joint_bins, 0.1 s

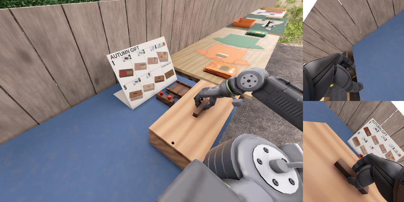R joints 105 135 -93 131 99 -65 -21, 258 -461 122, 3 0 -100, 97 25 3, 14, tips 13 29 103, 16 56 105, 4 55 104, -10 54 102, -24 54 92. L joints 93 127 -72 139 82 -75 38, 281 457 192, 0 0 -100, -92 -40 0, 44, tips 13 -11 105, 17 -67 105, 3 -68 105, -11 -68 102, -24 -70 92. Torso joints 629. Base. Head -40 43. Camera 113 -54 505, 56 -47 -68, -64 -76 0

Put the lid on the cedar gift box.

128 128 127 128 127 129 127 1 128 128 128 128 128 128 128 128 128 128 128 128 128 128 128 128 128 128 128 128 128 128 141 128 128 128 128 128 128 128 128 128 128 128 128 128 128 128 128 128 128 128 128 128
